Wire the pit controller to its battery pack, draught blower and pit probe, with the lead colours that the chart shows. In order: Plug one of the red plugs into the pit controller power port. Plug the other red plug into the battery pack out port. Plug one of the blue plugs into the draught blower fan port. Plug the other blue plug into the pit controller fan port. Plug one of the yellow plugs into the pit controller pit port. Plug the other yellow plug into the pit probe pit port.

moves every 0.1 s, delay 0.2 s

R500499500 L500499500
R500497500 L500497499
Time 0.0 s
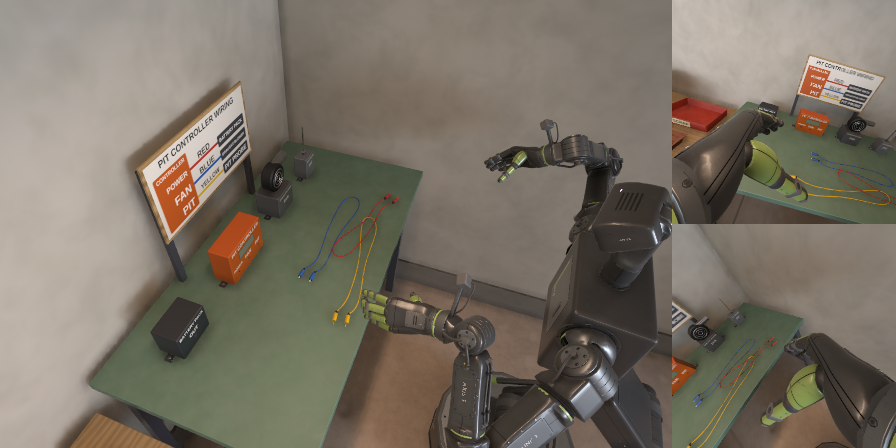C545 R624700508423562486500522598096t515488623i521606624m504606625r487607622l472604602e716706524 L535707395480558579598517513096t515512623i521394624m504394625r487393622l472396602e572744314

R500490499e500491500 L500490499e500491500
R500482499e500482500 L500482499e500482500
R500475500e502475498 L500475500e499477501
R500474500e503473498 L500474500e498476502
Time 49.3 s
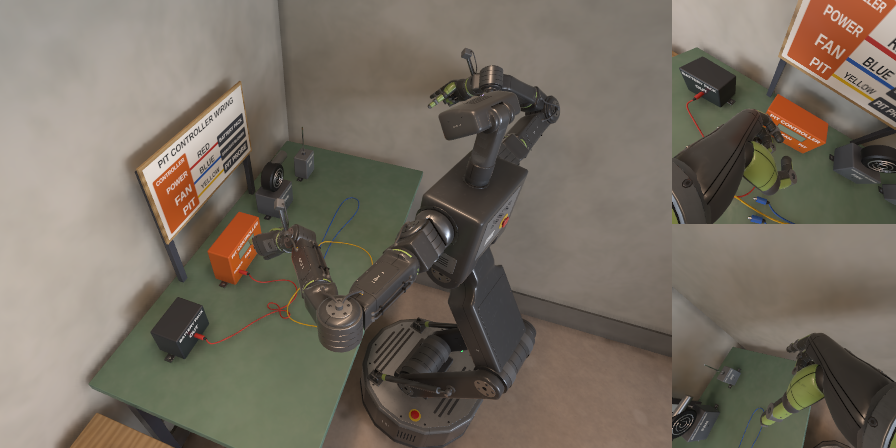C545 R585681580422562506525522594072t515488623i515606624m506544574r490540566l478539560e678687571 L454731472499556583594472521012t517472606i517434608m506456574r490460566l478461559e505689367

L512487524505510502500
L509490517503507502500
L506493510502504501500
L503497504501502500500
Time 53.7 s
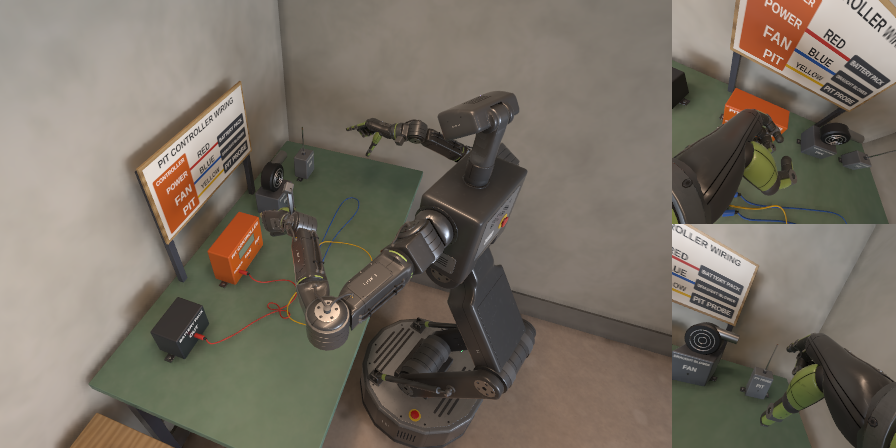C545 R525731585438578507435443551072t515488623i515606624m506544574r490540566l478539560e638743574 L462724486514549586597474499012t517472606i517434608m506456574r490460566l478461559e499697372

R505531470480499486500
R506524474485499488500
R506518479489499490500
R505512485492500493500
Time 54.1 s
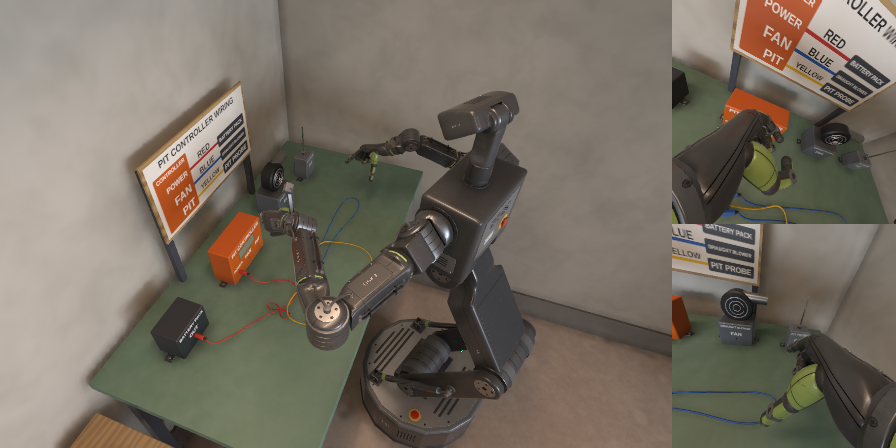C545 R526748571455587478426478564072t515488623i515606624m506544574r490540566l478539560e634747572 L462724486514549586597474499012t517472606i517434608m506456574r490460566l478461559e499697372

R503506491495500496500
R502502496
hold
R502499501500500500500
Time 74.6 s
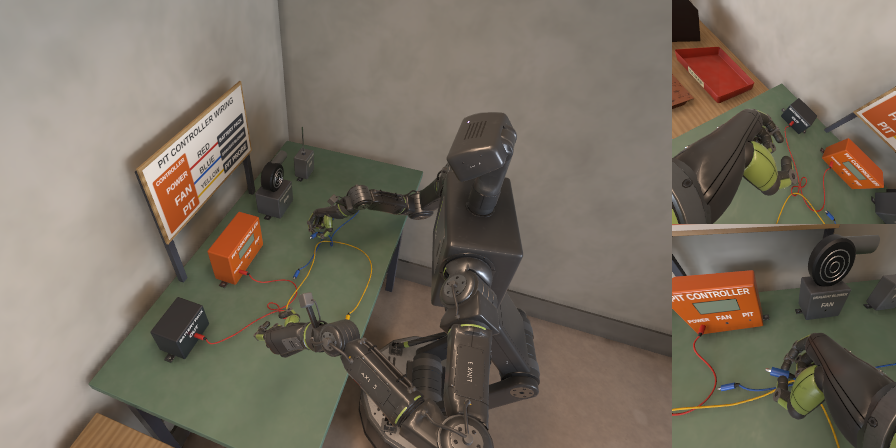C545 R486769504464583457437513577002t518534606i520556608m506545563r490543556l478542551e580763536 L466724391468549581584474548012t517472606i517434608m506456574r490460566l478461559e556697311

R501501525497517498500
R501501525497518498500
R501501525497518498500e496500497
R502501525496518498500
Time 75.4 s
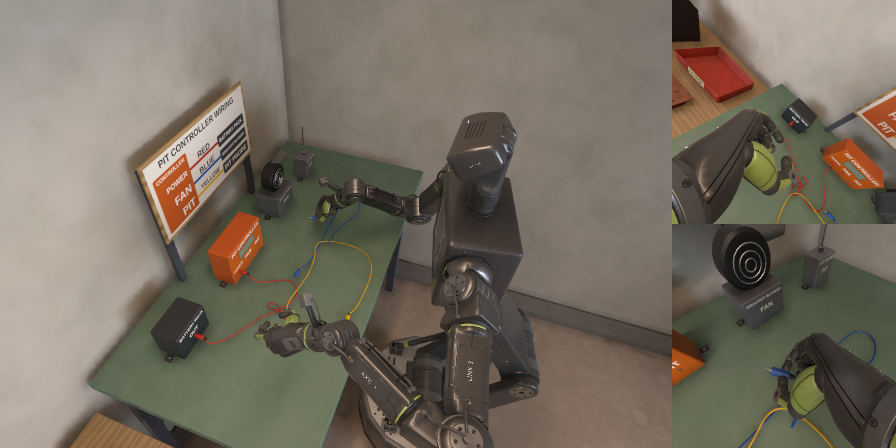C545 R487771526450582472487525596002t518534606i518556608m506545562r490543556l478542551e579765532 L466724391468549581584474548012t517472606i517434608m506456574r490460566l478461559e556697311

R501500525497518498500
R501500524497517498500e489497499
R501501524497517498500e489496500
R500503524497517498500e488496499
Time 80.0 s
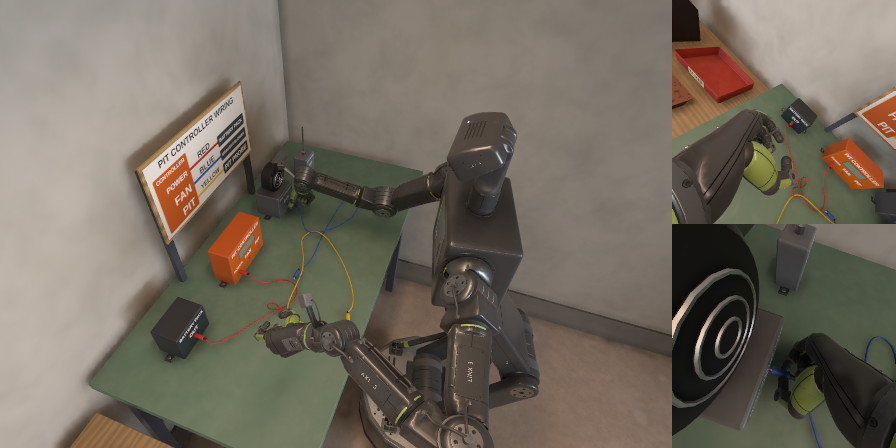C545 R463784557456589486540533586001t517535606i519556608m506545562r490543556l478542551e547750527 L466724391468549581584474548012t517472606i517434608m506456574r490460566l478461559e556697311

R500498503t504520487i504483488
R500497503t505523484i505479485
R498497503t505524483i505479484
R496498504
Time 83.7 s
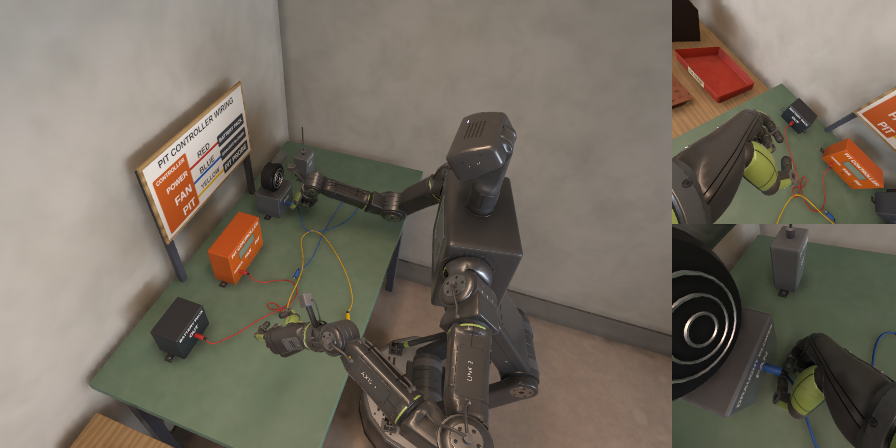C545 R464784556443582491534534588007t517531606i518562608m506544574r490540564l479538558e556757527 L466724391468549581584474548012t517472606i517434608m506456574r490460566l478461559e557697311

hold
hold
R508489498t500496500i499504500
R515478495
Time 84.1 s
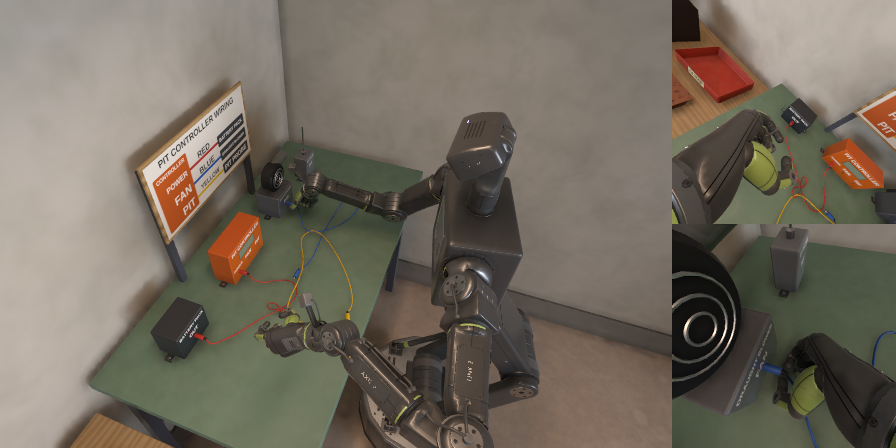C545 R464783556442581491534534588007t517531606i518562608m506544574r490540566l478539559e556757527 L466724391468549581584474548012t517472606i517434608m506456574r490460566l478461559e556697311

R520470491501499500500
R521468488501496501500i500501500
R517477482502490501500
R510487478503485501500e513504507
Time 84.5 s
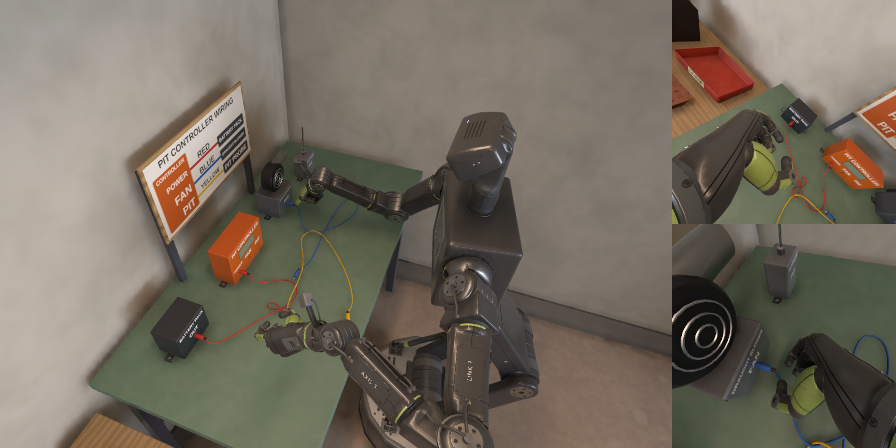C545 R470773553442581491532533589013t517528606i517566608m506544574r490540566l478539559e559758528 L466724391468549581584474548012t517472606i517434608m506456574r490460566l478461559e557697311

R504495476504483501500
R502498477504482502500
R501500477504482502500
R501499477504482502500
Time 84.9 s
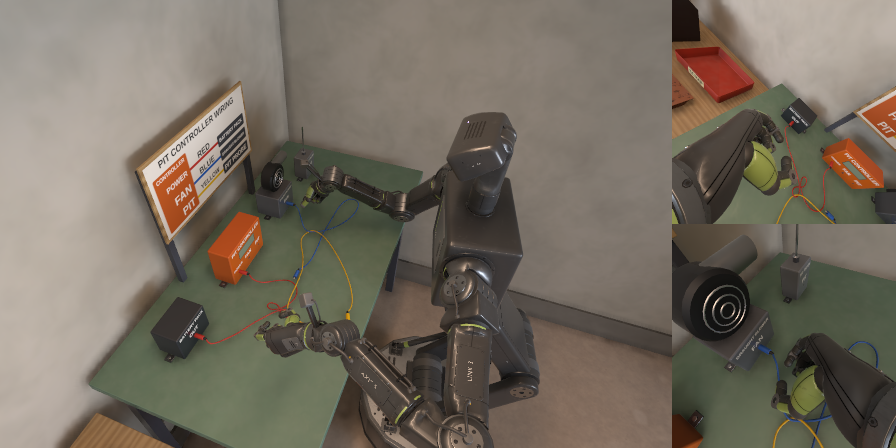C545 R474769542444581482511529595013t517528606i517566608m506544574r490540566l478539559e564760531 L466724391468549581584474548012t517472606i517434608m506456574r490460566l478461559e556697311

R501499476504481502500
R502499477504481502500
R502500477504482502500
R501499477504482502500e507498507
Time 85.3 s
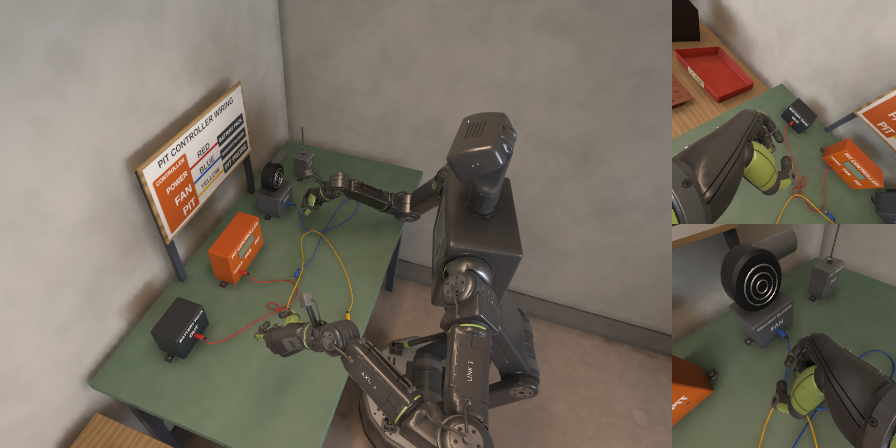C545 R474769532448581472483523596013t517528606i517566608m506544574r490540566l478539559e569761532 L466724391468549581584474548012t517472606i517434608m506456574r490460566l478461559e556697311

R501499476504482501500
R501499477503482502500
R501500477503482502500
R501499477504482502500
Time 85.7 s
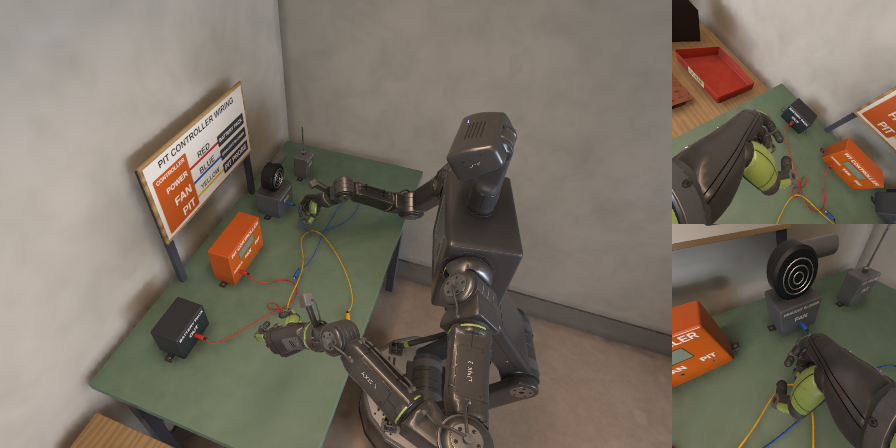C545 R474769521455581463457516589013t517528606i517566608m506544574r490540566l478539559e572761534 L466724391468549581584474548012t517472606i517434608m506456574r490460566l478461559e556697311

R501498476504482502500
R501498477504482502500
R501499477504482502500
R501499476504482502500
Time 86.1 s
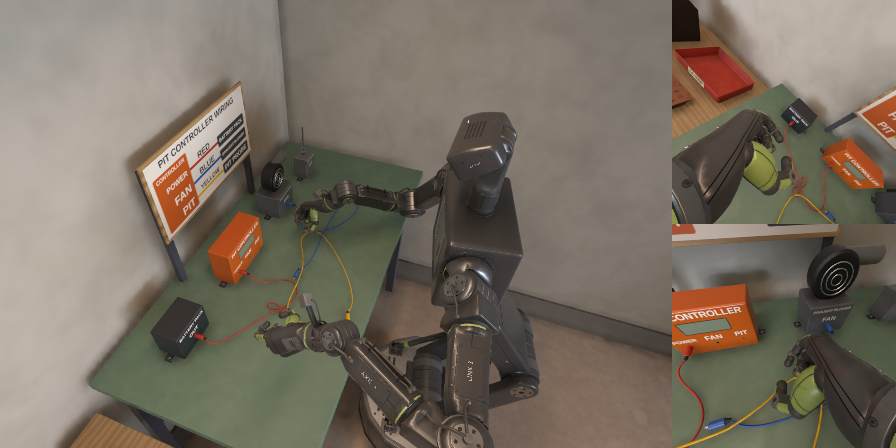C545 R474769510464583457434510574013t517528606i517566608m506544574r490540566l478539559e573760536 L466724391468549581584474548012t517472606i517434608m506456574r490460566l478461559e556697311

R501499476504483502500
R501499476504482502500
R501499477503482502500
R501502478503484501500
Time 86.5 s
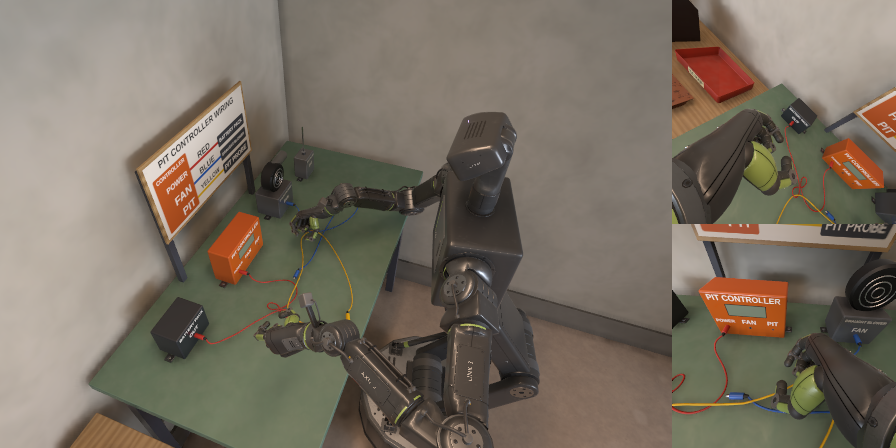C545 R474769499474585454416504554013t517528606i517566608m506544574r490540566l478539559e572759537 L466724391468549581584474548012t517472606i517434608m506456574r490460566l478461559e556697311

R500510479503487501500
R498517481502491501500
R498519486e500504495
R499515492500499501500
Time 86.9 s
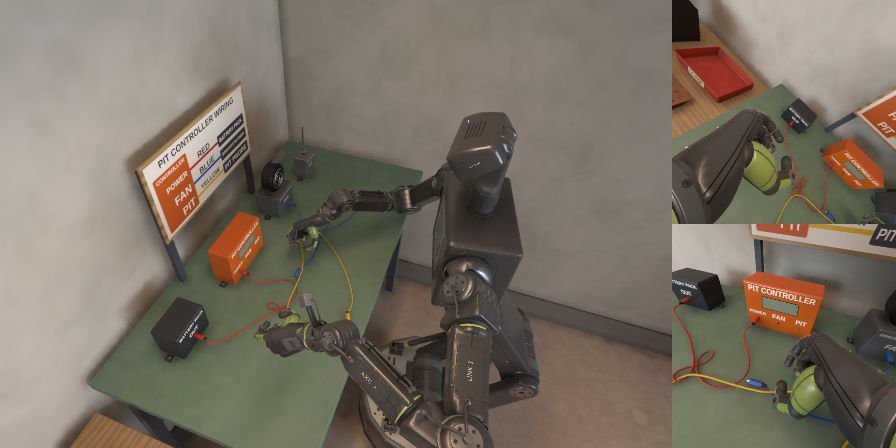C545 R474772489483587453406500534013t517528606i517566608m506544574r490540566l478539559e569758537 L466724391468549581584474548012t517472606i517434608m506456574r490460566l478461559e556697311

R500507497
R501502500
hold
hold
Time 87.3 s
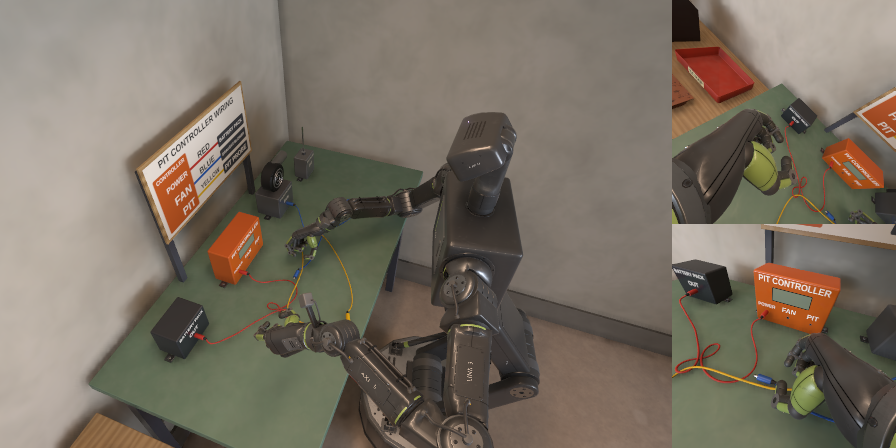C545 R473778485484587453405499532013t517528606i517566608m506544574r490540566l478539559e569759535 L466724391468549581584474548012t517472606i517434608m506456574r490460566l478461559e556697311

hold
R496507496t499495500i499505500
R491516490499499499500
R490518488t500496500
R492516490
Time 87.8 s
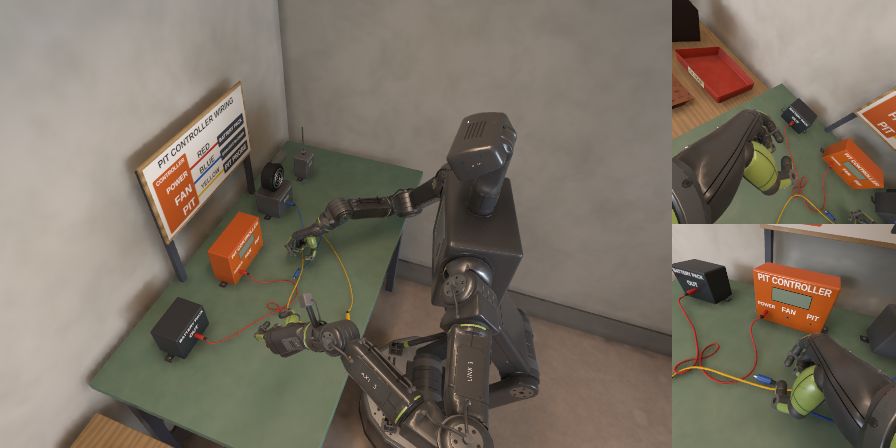C545 R473779485483587453405499532015t517526606i517568608m506544574r490540566l478539559e569760534 L466724391468549581584474548012t517472606i517434608m506456574r490460566l478461559e556697311

R495514493
R497512496
R499510497
R500508497
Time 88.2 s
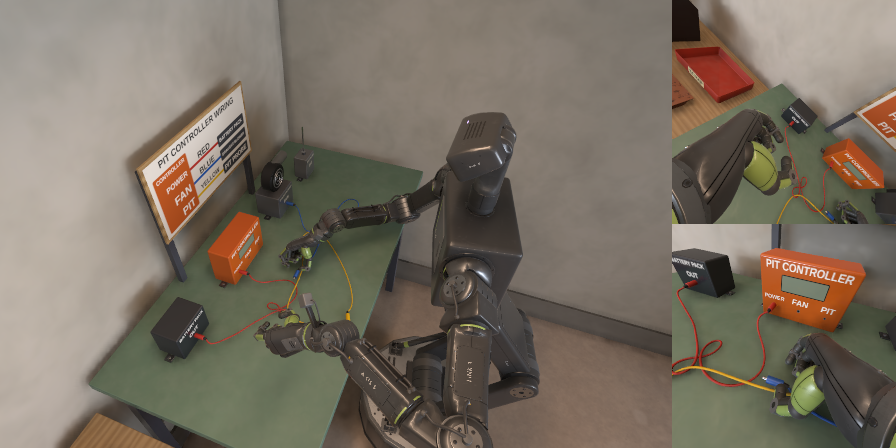C545 R468787480485587452405500531020t517522606i517571608m506544574r490540566l478539559e567762529 L466724391468549581584474548012t517472606i517434608m506456574r490460566l478461559e556697311

R501505499
R502501500
R504501499
R506501498
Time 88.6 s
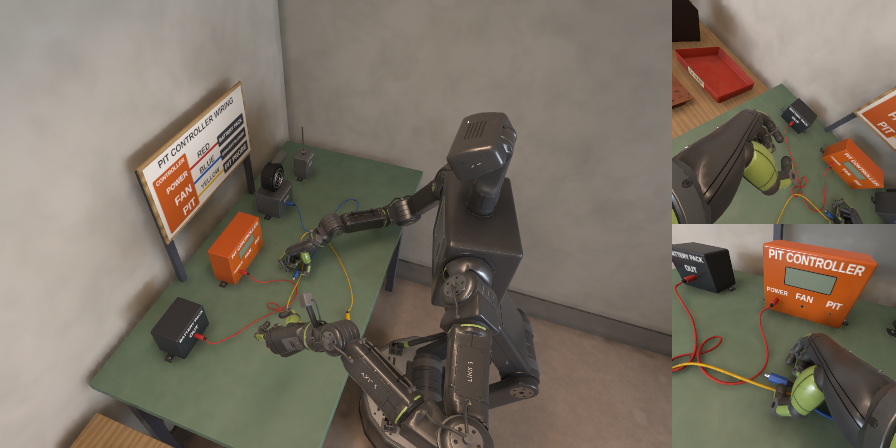C545 R468791479485587452405500531020t517523606i517571608m506544574r490540566l478539559e567763528 L466724391468549581584474548012t517472606i517434608m506456574r490460566l478461559e556697311

R508500498
R509500499t499498502
R509500499
R508501499t499497502
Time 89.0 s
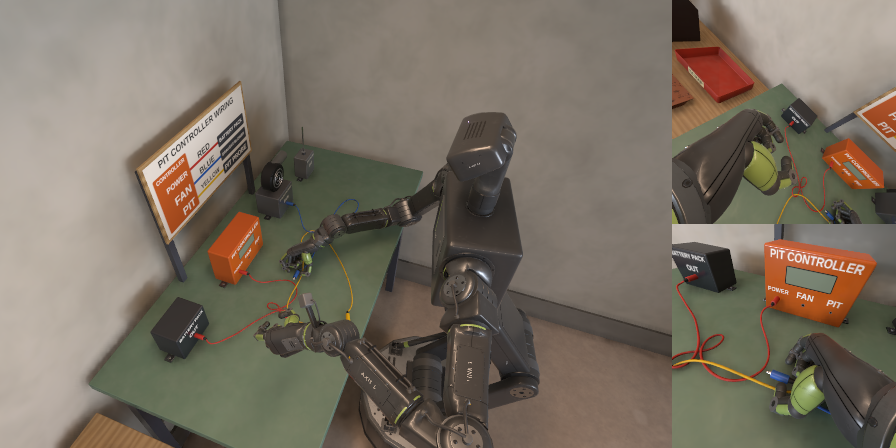C545 R469791478485587452405500531019t517524605i517571608m506544574r490540566l478539559e568763528 L466724391468549581584474548012t517472606i517434608m506456574r490460566l478461559e556697311

R507501499
Rt499496501
R504499500
R503496500
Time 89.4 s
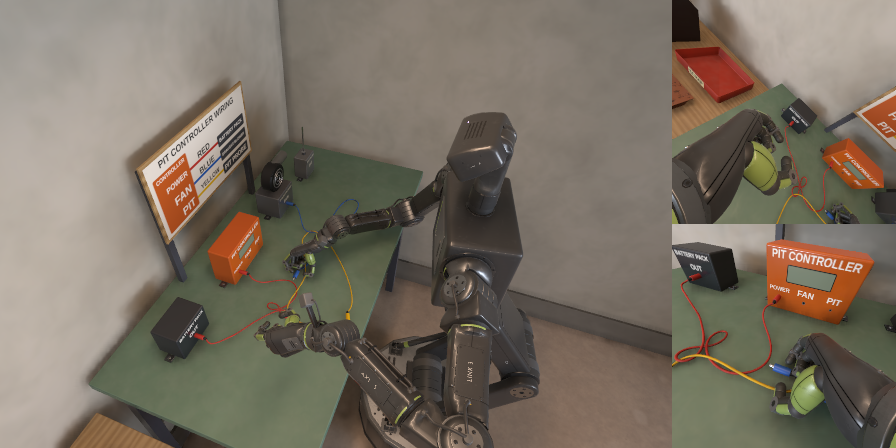C545 R472790478485587452405500531019t517524606i517571608m506544574r490540566l478539559e570764528 L466724391468549581584474548012t517472606i517434608m506456574r490460566l478461559e556697311

R501494501
R500492501t499500500
Rt500501500
R501497501t500502499
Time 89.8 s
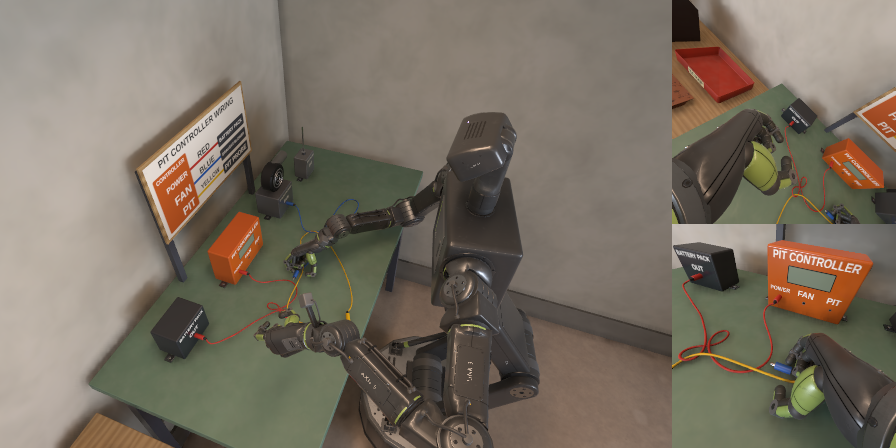C545 R473789477485587452405500531022t516520607i517571608m506544574r490540566l478539559e570764528 L466724391468549581584474548012t517472606i517434608m506456574r490460566l478461559e556697311

hold
hold
hold
R498501501t501504500i501495500
R495502502500501500500
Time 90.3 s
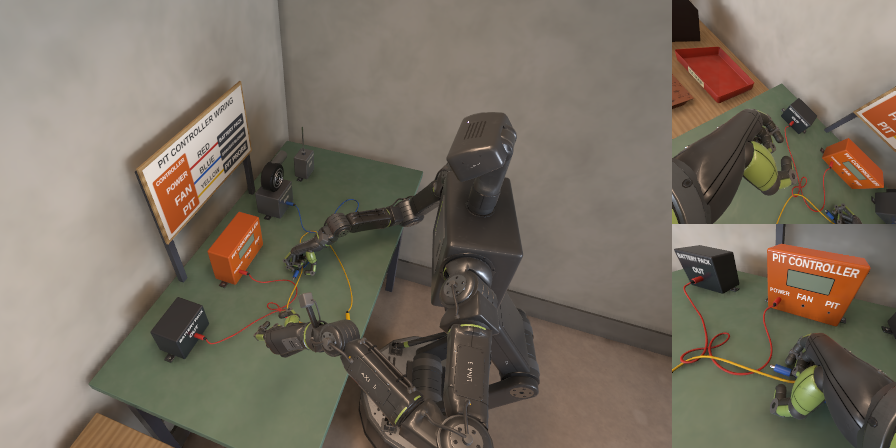C545 R473788477485587452405500531021t516522606i517571608m506544574r490540566l478539559e570764528 L466724391468549581584474548012t517472606i517434608m506456574r490460566l478461559e556697311

R494504502t501504500
R493505503t500500499i500498499
R494503502t500506498i501493497m500500498r500500498l501500499
R496502502t500499500i500498499m500499500r500499500l501500500
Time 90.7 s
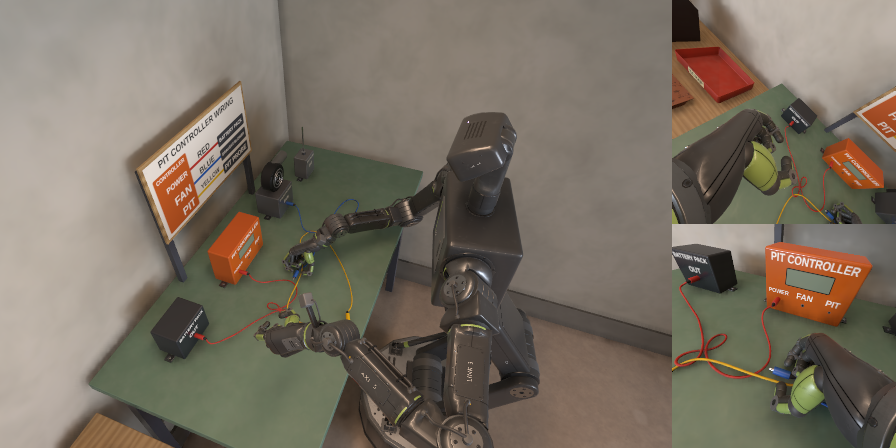C545 R471790478485587453405501532015t517526606i518567608m506544574r490540566l478539559e569764527 L466724391468549581584474548012t517472606i517434608m506456574r490460566l478461559e556697311

R497501502t500505499i501494498m500500498r500500498l500500499
R497500502t500499501i499504502m500500501r500500501l500500501
R497500502
R498501502
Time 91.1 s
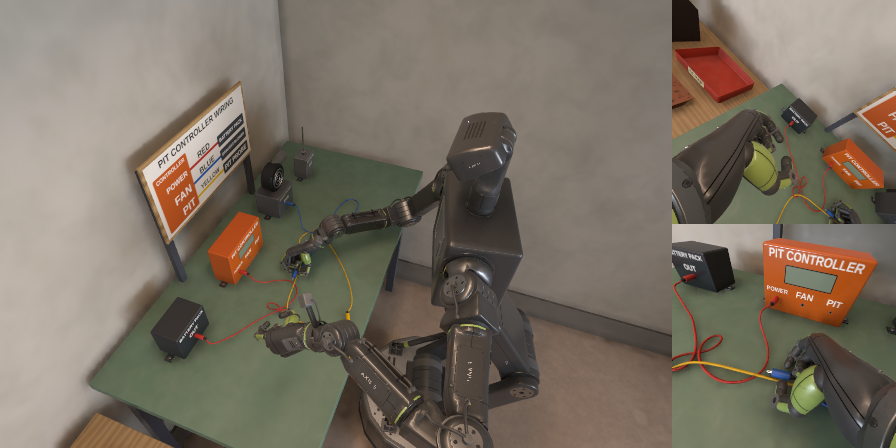C545 R468791479485587453405500532010t517528605i518562606m506543573r490540565l479539559e567763527 L466724391468549581584474548012t517472606i517434608m506456574r490460566l478461559e556697311

R499502501
R499503501t500499501
hold
Ri500501500
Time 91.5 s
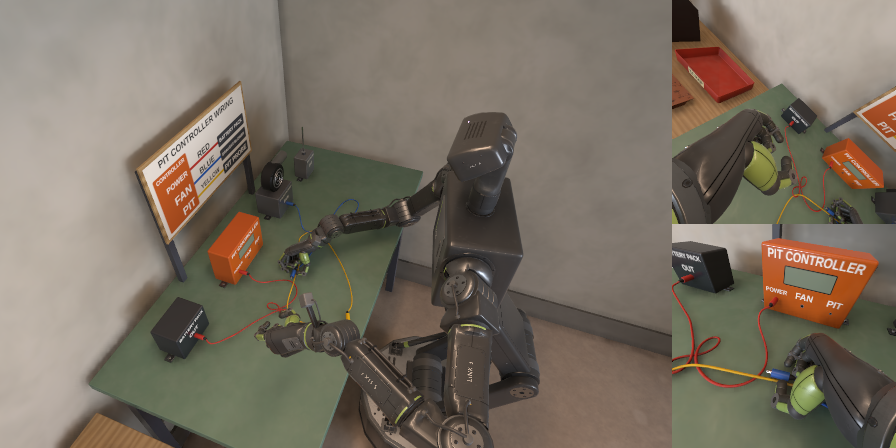C545 R467791479484587452405500532012t518528606i517566608m506543574r490540566l479539560e566763527 L466724391468549581584474548012t517472606i517434608m506456574r490460566l478461559e556697311

hold
hold
Rt499499502
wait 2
R501501501t499504501i500496500
hold
R501501501t500504500i501495500
Rt500503500i501495500
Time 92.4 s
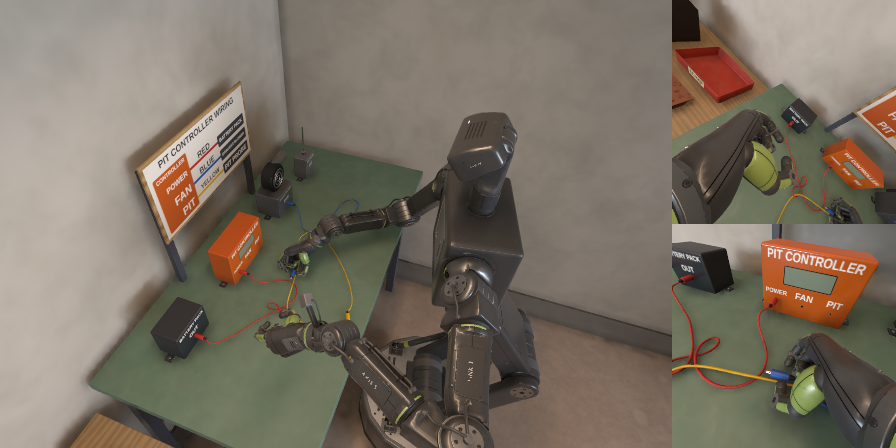C545 R467791479484587452405500532012t518528606i517566608m506544574r490540566l479539560e566763527 L466724391468549581584474548012t517472606i517434608m506456574r490460566l478461559e556697311

Ri501495500
Rt499498500i500495500
Rt499496500i500495500
Rt499499501i500499500
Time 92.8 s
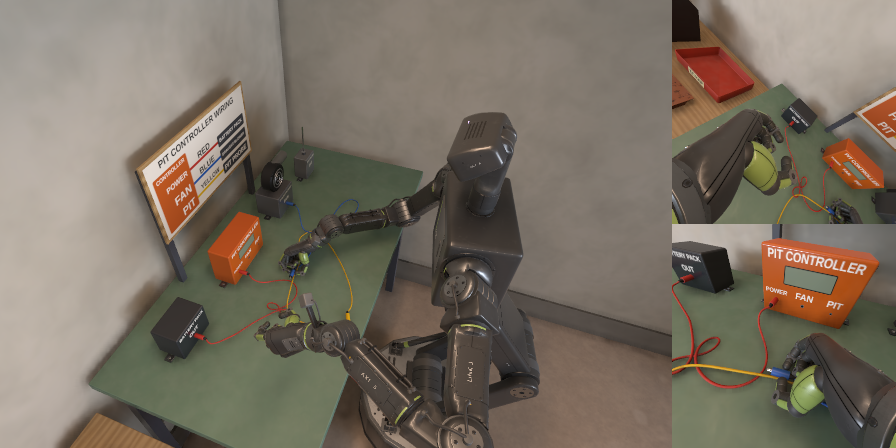C545 R467791479484587452405500532004t518532606i519559608m506544574r490540566l479539560e566763527 L466724391468549581584474548012t517472606i517434608m506456574r490460566l478461559e556697311

Rt499503500i500499499r500500499l500500499
Rt500506499i501497498m500500497r500500497l500500497
Ri501496498l501500497
R501500501t500504499i501495498m500500497r500500497
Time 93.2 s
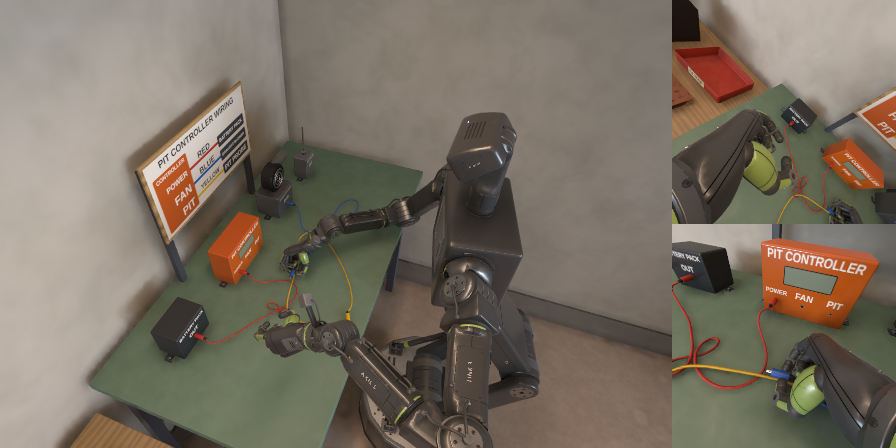C545 R466791479484587452405500532005t518531606i519557608m506544574r490540566l479539560e566763527 L466724391468549581584474548012t517472606i517434608m506456574r490460566l478461559e556697311

R500498501t500504499m500500497r500500497l501501498
R500496501m500500497r500500497l500500498
R501492500m500500497r500500497l500500498
R502488500t499502499i500497499m500500497l500500498
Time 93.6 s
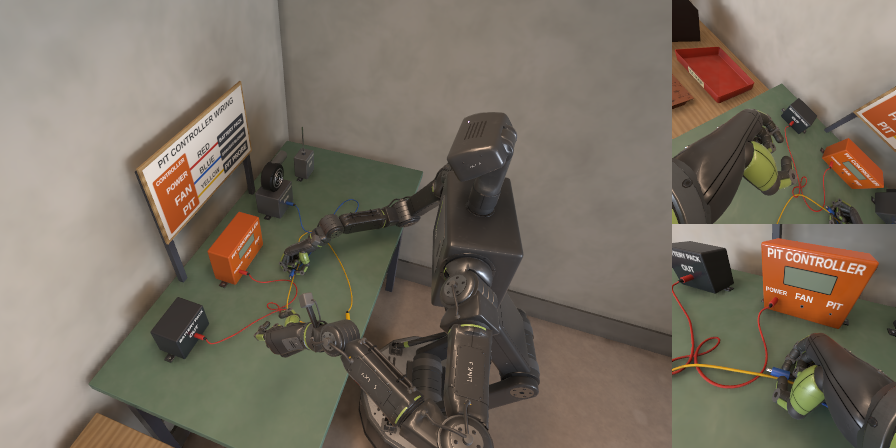C545 R467791479485587453405500532002t518533606i519556608m507544570r490540562l479540556e566763527 L466724391468549581584474548012t517472606i517434608m506456574r490460566l478461559e556697311

R502484501r500501499l500501499
R501481501t500502499m500501500r499502500
R501482501i501496498m500500501l500500501
R501484501
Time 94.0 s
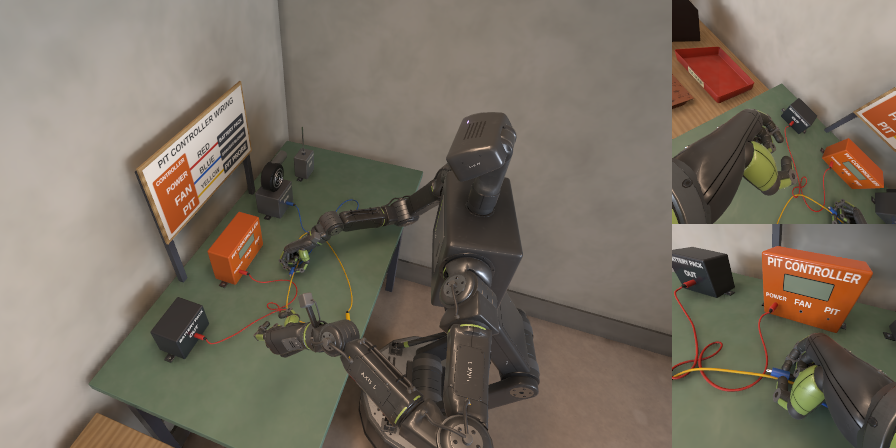C545 R467786479484587452405500532002t518534607i518557608m507544566r491540559l479540553e565762527 L466724391468549581584474548012t517472606i517434608m506456574r490460566l478461559e556697311

R501490501
hold
hold
hold
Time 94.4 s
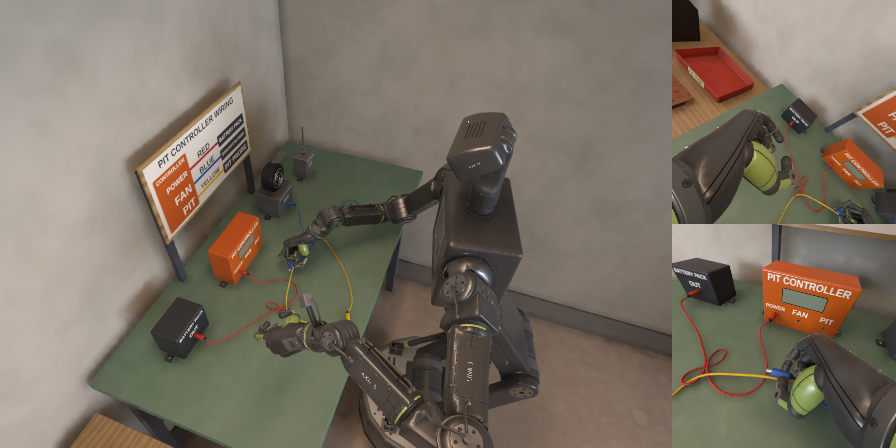C545 R467780479484587453405500532002t518534607i519557608m507544567r490542560l478540554e563761528 L466724391468549581584474548012t517472606i517434608m506456574r490460566l478461559e556697311

hold
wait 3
R499496501499504500500t500505498i501494497m500500501r500500501e498499499
R498494501497509499500t500507497i501492496m500500499r500500499l500500499
R496493502496513498500t501508496i502491495m500501498r500501498l500501498
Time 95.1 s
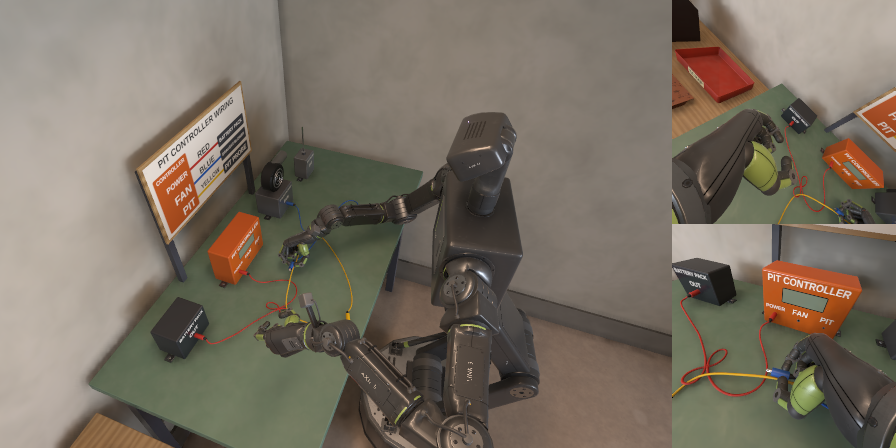C545 R467780479484587452405501533002t518534607i519557608m507544567r490542560l478540554e563761528 L466724391468549581584474548012t517472606i517434608m506456574r490460566l478461559e556697311

R496493502495515497500m500500497r500501497
R496493502495516496500m500501497l501501498
R495494502495517496500t501509496r500501498
R495495502495518497500
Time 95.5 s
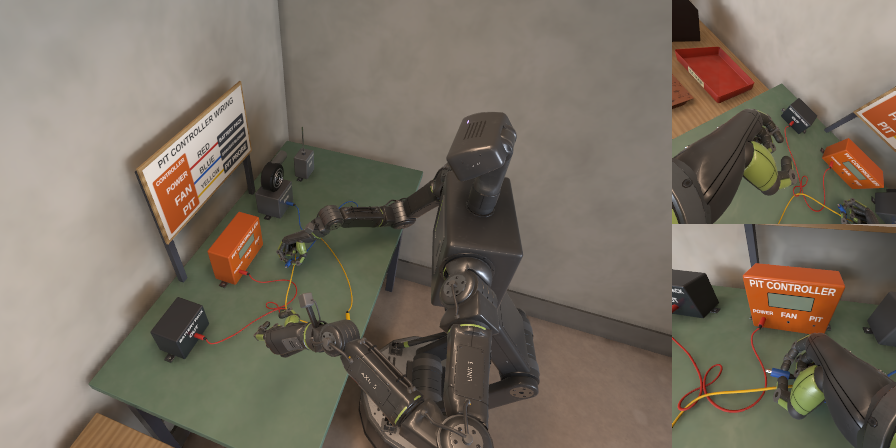C545 R464778479478584451414507551001t518534607i520556608m507544565r490542558l478541552e562762524 L466724391468549581584474548012t517472606i517434608m506456574r490460566l478461559e556697311

R496497502495518497500e491499489
R497499501495517496500e488494499
R496499501495517496500e487492502
R496500501494517497500e488493498
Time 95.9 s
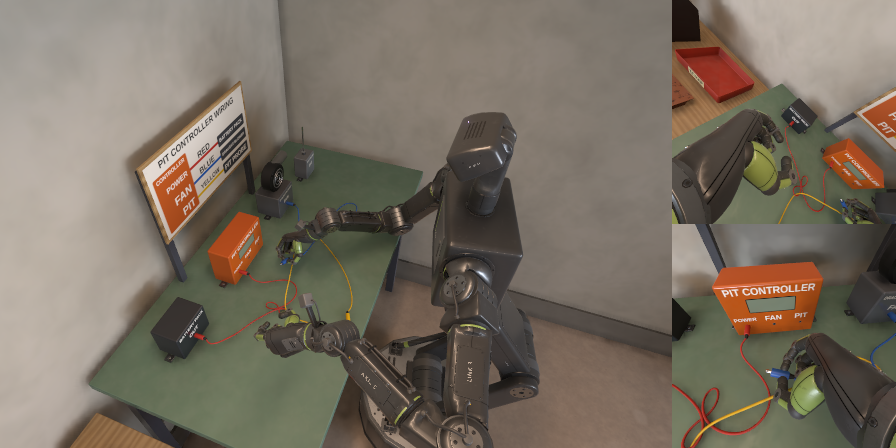C545 R462776480469582452431516571002t517534607i521556608m507545563r490543556l479541551e559763517 L466724390468549581584474548012t517472606i517434608m506456574r490460566l478461559e556697311

R496501501494517497500e488492498
R497501500495517496500e485490500
R496500501495518496500e486492495
R496501502494518497500e489497487
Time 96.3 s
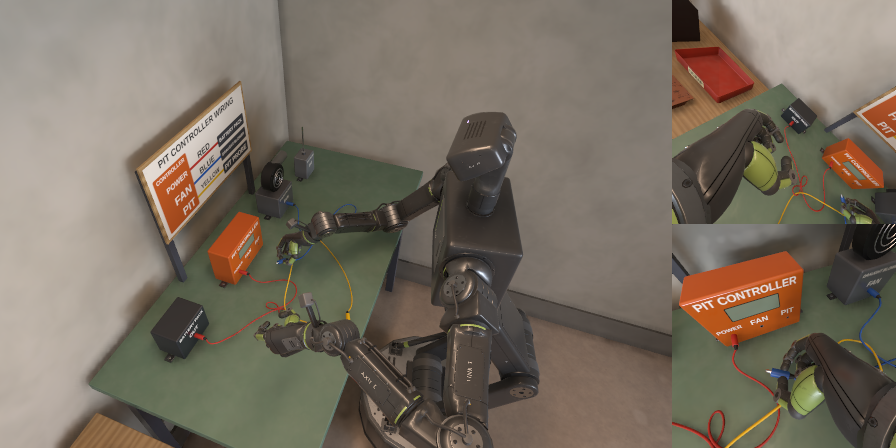C545 R459777480461580454453525585002t517534607i521556608m507545563r490543556l479541551e554760517 L466724391468549581584474548012t517472606i517434608m506456574r490460566l478461559e556697311

R496500501494517497500e491498483
R496500501495517496500
R496500501495518496500
R496501501495517497500
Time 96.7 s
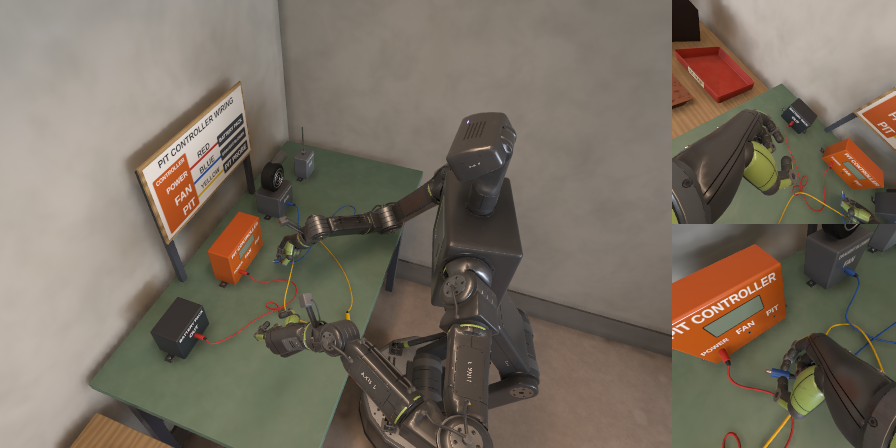C545 R457778480453578459478534591002t517534607i521556608m507545563r490543556l479541551e549758513 L466724391468549581584474548012t517472606i517434608m506456574r490460566l478461559e556697311

R496501500495517497500
R496501501494518497500
R496501501494517496500e487490489
R496500501495517496500e485487495
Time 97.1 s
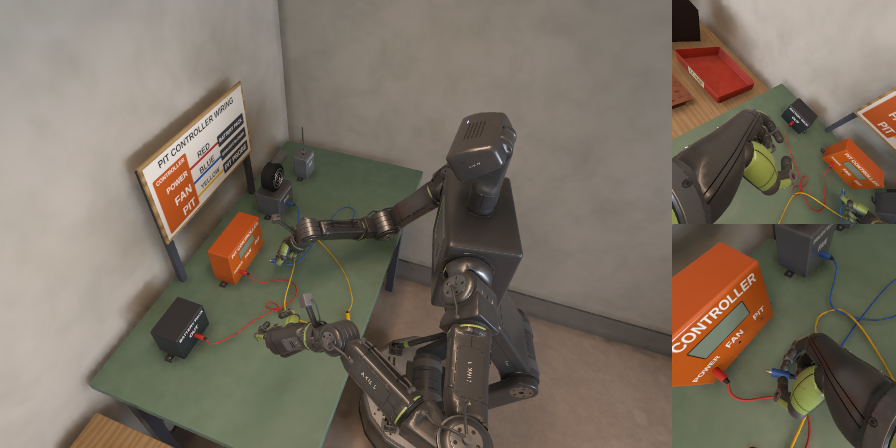C545 R455779481448578467505542591002t517534607i521556608m507545563r490543556l479541551e545756504 L466724391468549581584474548012t517472606i517434608m506456574r490460566l478461559e556697311

R496500501495516497500e485486496
R493503502496514498500e486486497
R490506503497511498500e486485499
R489508504497508498500e487485501
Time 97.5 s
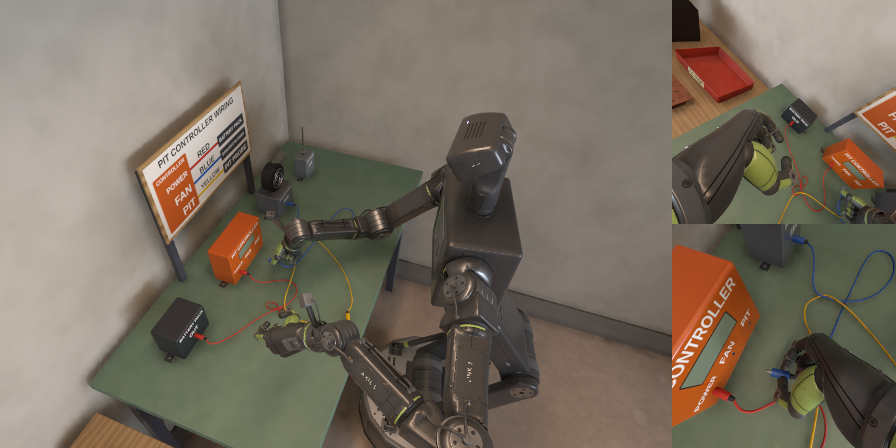C545 R452780481444579474530548583002t517534607i521556608m507545563r490543556l479541551e539751501 L466724391468549581584474548012t517472606i517434608m506456574r490460566l478461559e556697311

R490507505498505499500e490487502
R495504504t501510495i500490495l500500499e494492501
Rt501509495i500491495r500500499
hold
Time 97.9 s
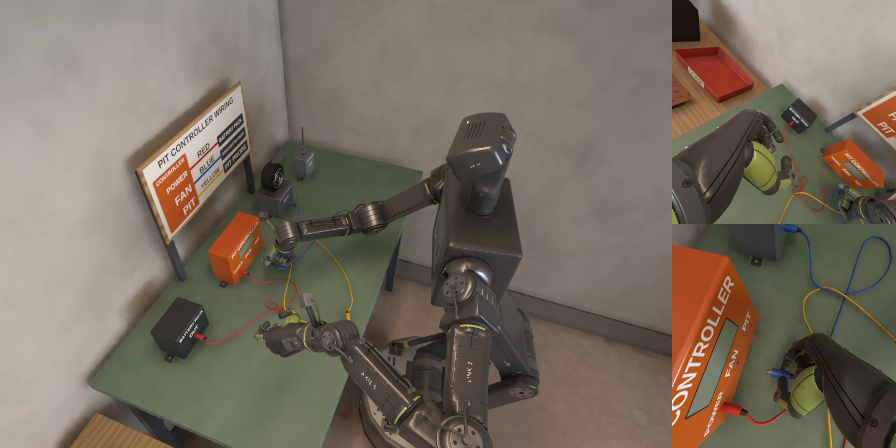C545 R447783483443579478540549577002t517534607i520556608m507545563r490543556l479541551e534745501 L466724391468549581584474548012t517472606i517434608m506456574r490460566l478461559e556697311

hold
hold
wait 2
R493500502499501499500e492489499
R487501504499501497500e485480498
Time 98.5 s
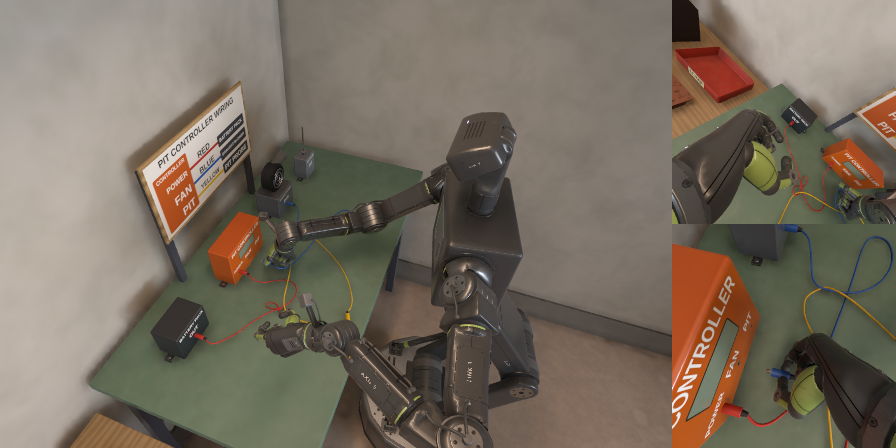C545 R447783483443579478539550577002t517534607i519556608m507545563r490543556l478541550e533745501 L466724391468549581584474548012t517472606i517434608m506456574r490460566l478461559e556697311

R487499505499501497500e486480498
R492499504m500500499e491487498
Re496493499
R501499501
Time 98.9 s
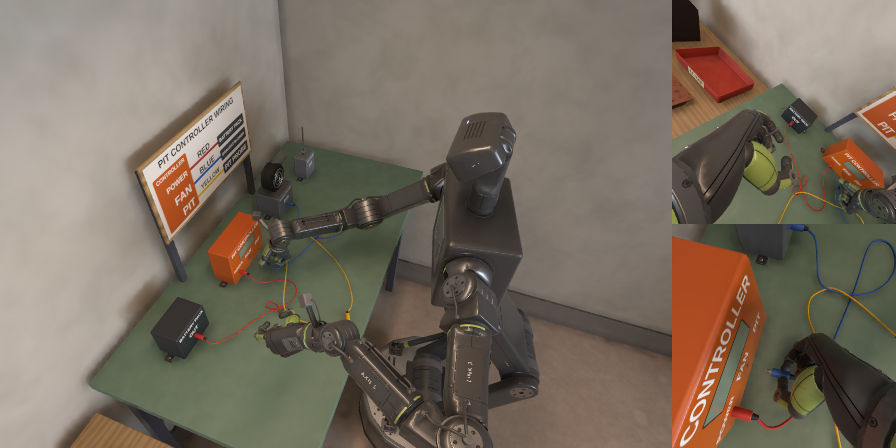C545 R443784484445581478542549577002t517534607i519556608m507545563r490543556l478541550e529739501 L466724391468549581584474548012t517472606i517434608m506456574r490460566l478461559e556697311

hold
hold
hold
hold
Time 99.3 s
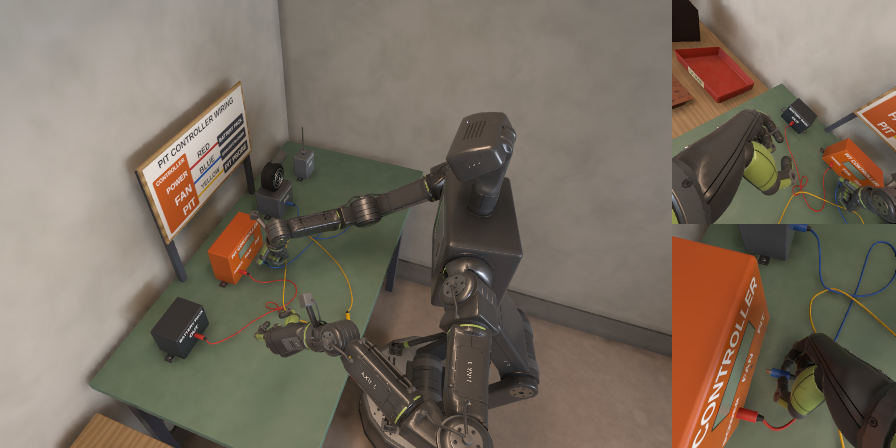C545 R442784484446581478542549576002t517534607i519556608m507545562r490543556l478541550e528737501 L466724391468549581584474548012t517472606i517434608m506456574r490460566l478461559e556697311

hold
R496499502
R492498504
R491498505499500499500e491485497
R492498504e492485498
R494498504500500500500e494487497
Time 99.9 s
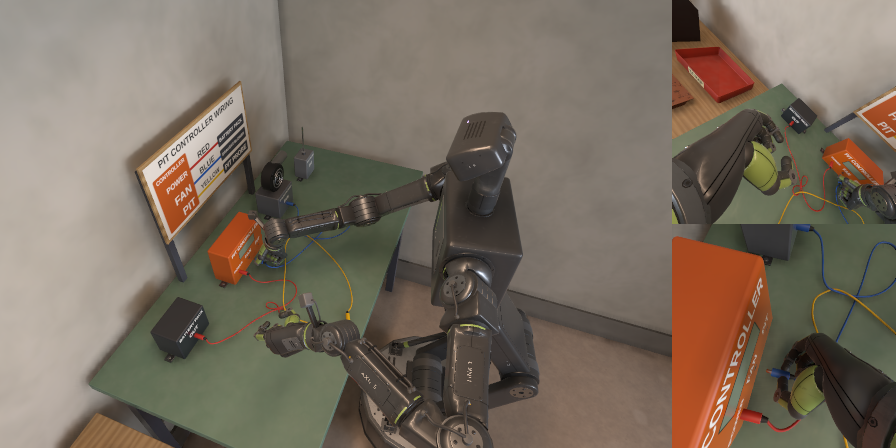C545 R440784485446581478542549576002t517534607i519556608m507545562r490543556l478541550e527735500 L466724391468549581584474548012t517472606i517434608m506456574r490460566l478461559e556697311

R495498503e495489496
R495499503e495489496
R496499503e495491496
R497498503t501510495i501489494e497493496
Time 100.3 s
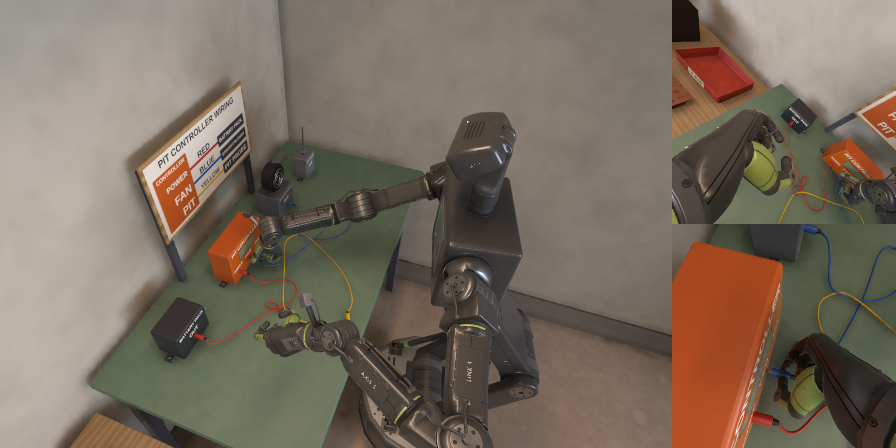C545 R436784487446581477543549576002t517534607i519556608m507545562r490543556l478541550e524730499 L466724391468549581584474548012t517472606i517434608m506456574r490460566l478461559e556697311

Rt502511494i502488492
Rt502513493i502486491
Rt503515492i504485490
Rt503516491i504483489
